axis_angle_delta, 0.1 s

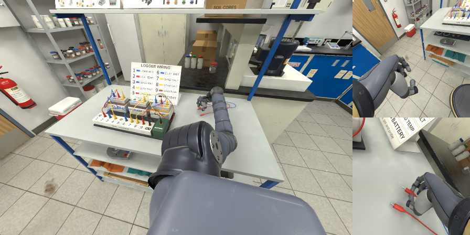R 58 -809 20, 0 0 -100, 62 -79 0, 0, tips 17 36 105, 19 56 107, 7 45 63, -10 42 57, -22 42 51. L 499 298 244, -17 -30 -94, -86 51 -1, 14, tips 17 -27 107, 17 -68 108, 6 -43 74, -10 -41 66, -21 -39 60. Base. Head -76 42. Camera 70 -81 573, 18 -72 -67, -97 -24 0

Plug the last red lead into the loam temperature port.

right position: 0.1 0.1 3.5; rotation: -0.64 0.77 0.00 1.1; thumb: 0.3 1.7 -1.0; index: 0.3 -1.6 -1.0; middle: 0.0 0.0 0.0; ring: -0.1 0.1 -0.1; little: 0.0 0.0 0.0
left position: 0.0 0.0 0.0; thumb: 0.0 0.0 0.0; middle: 0.0 0.0 0.0; little: 0.1 0.0 0.0
head: 0.1 0.0
